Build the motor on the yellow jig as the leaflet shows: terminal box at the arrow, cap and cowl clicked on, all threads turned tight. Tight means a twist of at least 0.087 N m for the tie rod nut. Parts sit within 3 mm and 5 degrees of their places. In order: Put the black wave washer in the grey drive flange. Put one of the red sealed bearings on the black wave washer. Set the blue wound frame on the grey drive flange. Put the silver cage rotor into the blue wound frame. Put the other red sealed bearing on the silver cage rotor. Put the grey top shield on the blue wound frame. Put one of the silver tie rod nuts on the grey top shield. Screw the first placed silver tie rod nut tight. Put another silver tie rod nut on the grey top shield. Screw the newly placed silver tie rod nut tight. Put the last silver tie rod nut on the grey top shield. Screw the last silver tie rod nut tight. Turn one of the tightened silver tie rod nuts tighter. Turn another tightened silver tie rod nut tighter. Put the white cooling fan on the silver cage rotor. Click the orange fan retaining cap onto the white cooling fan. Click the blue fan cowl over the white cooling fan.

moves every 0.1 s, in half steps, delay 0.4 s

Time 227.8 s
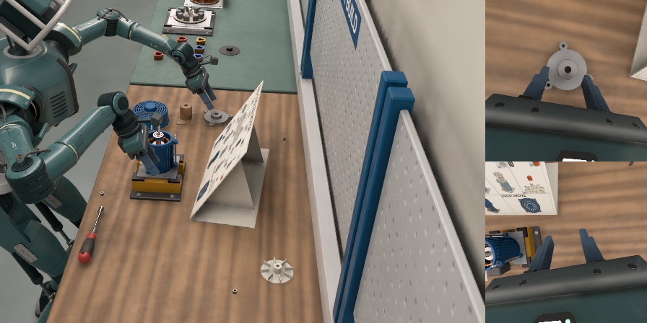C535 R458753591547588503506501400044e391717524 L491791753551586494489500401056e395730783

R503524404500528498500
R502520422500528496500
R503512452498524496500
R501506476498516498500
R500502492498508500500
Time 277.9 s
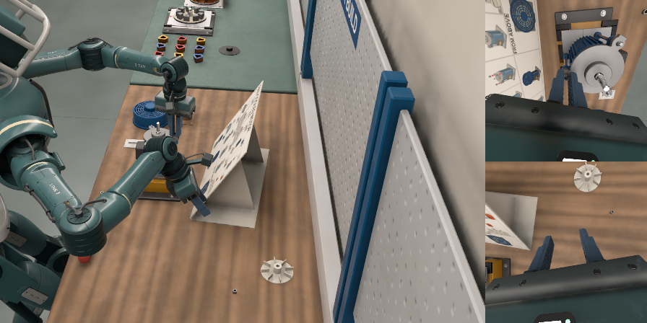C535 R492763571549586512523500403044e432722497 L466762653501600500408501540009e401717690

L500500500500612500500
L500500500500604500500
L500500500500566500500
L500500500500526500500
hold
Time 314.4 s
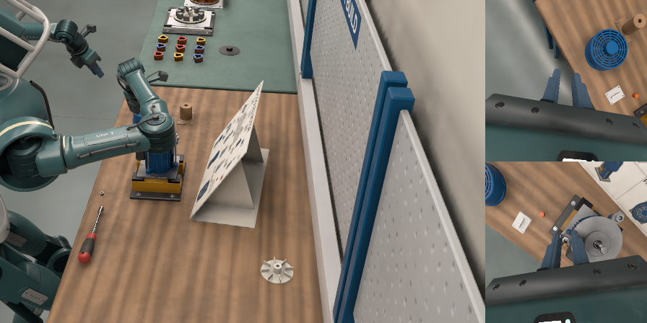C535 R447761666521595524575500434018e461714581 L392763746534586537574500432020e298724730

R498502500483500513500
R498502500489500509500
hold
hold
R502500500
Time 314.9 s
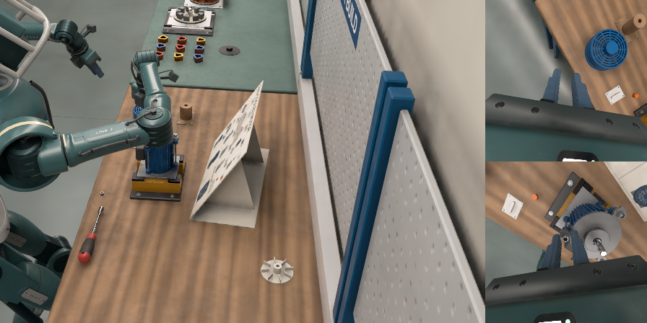C535 R446761665504600504575500434018e459715588 L392763746534586537574500432020e298724730

R502500500500492500500
R502500500500456500500
R500500500500416500500
R500500500500396500500
R500500500500392500500
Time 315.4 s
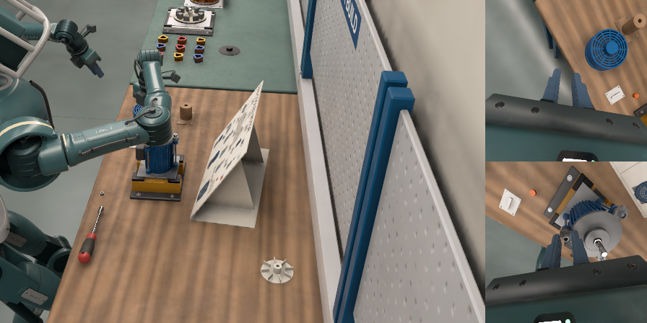C535 R446762665500600501575500434018e458715590 L392763746534586537574500432020e298724730

R500500500500392500500
R500500500500392500500
R500500500502392500500
R500500500502392500500
R500500500500392500500
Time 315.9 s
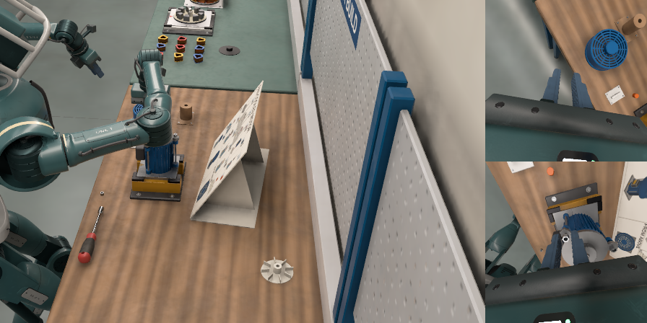C535 R446762665501600500600499507018e458716591 L392763746534586537574500432020e298724730

R500500500500392500500
R500500502500392500500
R500500500500392500500
R500500500500390500500
R500500500500390500500
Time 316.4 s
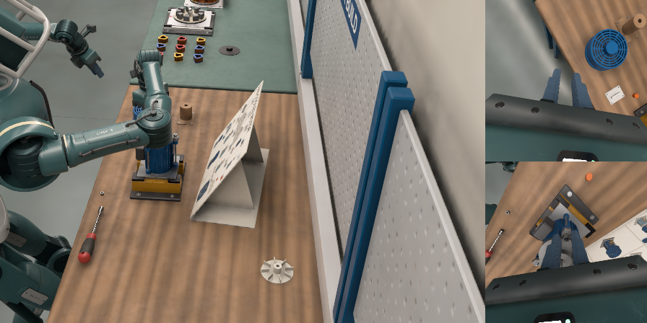C535 R446762665501600501541499591018e458717591 L392763746534586537574500432020e298724730

R500500500500392500500
R500500500500400500500
R500500500500436500500
R500500500500474500500
hold
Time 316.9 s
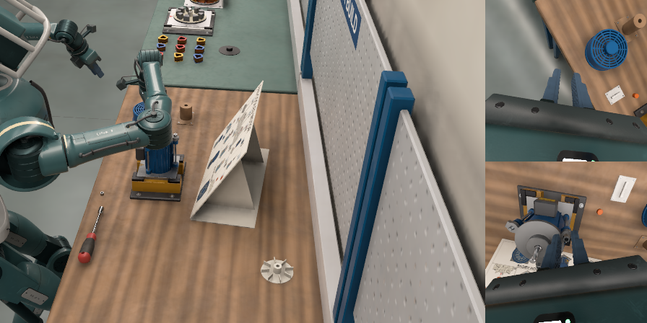C535 R446761665501600501455499589018e458718591 L392763746534586537574500432020e298724730

R500500500500500500482
hold
hold
hold
R500500500500508500500
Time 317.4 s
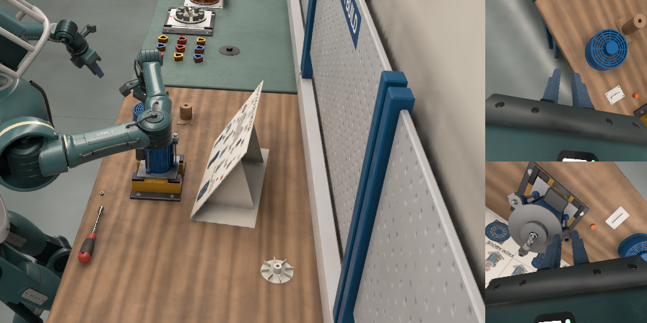C535 R446762665501600501425500566017e458718591 L392763746534586537574500432020e298724730

R500500500500544500500
R500500500500584500500
R502500500500604500500
R502500498500608500500
R502500498500608500500
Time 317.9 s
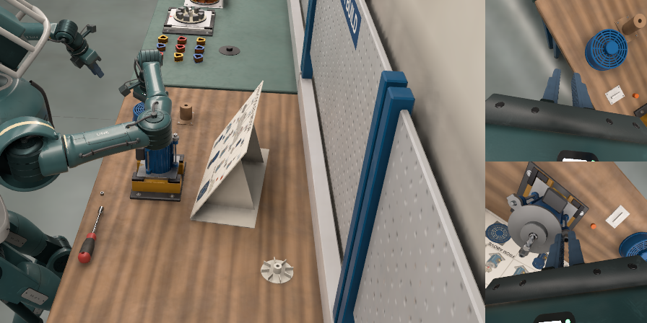C535 R446762665501600501428499570009e458718591 L392763746534586537574500432020e298724730

R500500498498608500500
R500500498500608500500
R500500498500608500500
R502500498498608500500
R502500498498608500500
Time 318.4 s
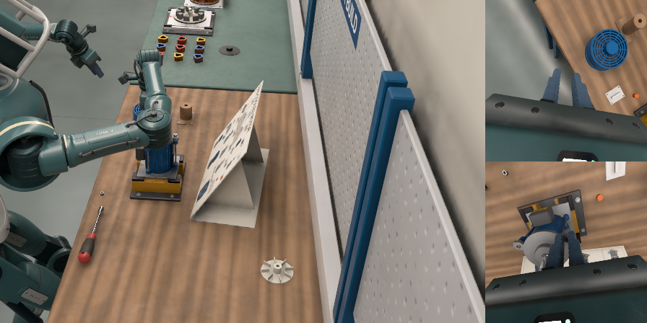C535 R446762665501600501514499599009e458718591 L392763746534586537574500432020e298724730

R502500498500608500500
R500500498500608500500
R500500498500608500500
R500500498498610500500
R500500498498610500500
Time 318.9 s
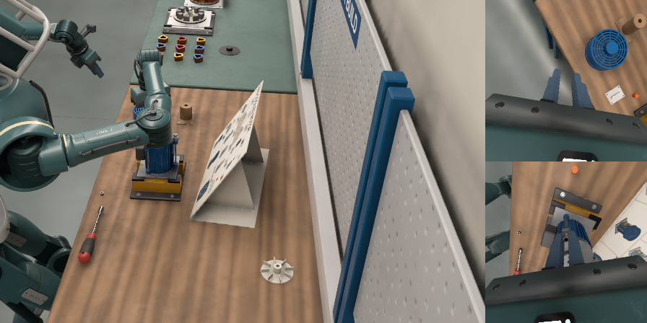C535 R446762665501600501590499544009e458717591 L392763746534586537574500432020e298724730

R500500498500608500500
R500500498500608500500
R500500498498608500500
R500500498498608500500e498488502
R500500498500608500500
